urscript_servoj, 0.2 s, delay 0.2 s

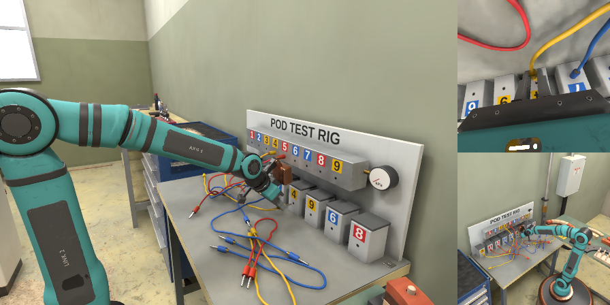R joints 15 -10 125 -8 26 11, 636 -164 45, 59 -22 -78, 34 94 0, 14. Camera -60 -607 479, 68 68 -28, 70 -71 -2
servoj([0.2555, -0.1758, 2.1876, -0.1367, 0.4526, 0.1930])
rq_move(223)

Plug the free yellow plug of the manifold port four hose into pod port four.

servoj([0.2634, -0.1380, 2.1546, -0.1180, 0.4387, 0.1635])
rq_move(255)
